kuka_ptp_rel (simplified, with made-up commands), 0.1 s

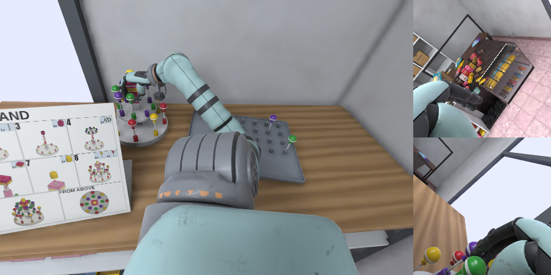R joints -19 43 59 111 92 -78 6, 304 -621 186, 38 -9 -92, 90 -18 39, 20, tips 13 22 104, 20 55 105, 5 55 105. L joints 106 93 -55 112 135 -113 84, 415 292 456, 1 0 -100, -100 0 -1, 81, tips 13 10 103, 18 -89 104, 3 -90 105. Torso joints 281. Base. Head -85 44. Camera 43 -83 564, 1 -72 -69, -99 -9 9

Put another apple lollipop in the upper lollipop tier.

R: PTP_REL {A1 0.10, A2 -0.54, A3 0.02, A4 -0.14, A5 -0.02, A6 0.42, A7 -0.77}
R: GRIP(5.4)
R: SET_thumb({thumb_x 0.0, thumb_y -1.6, thumb_z 0.4})
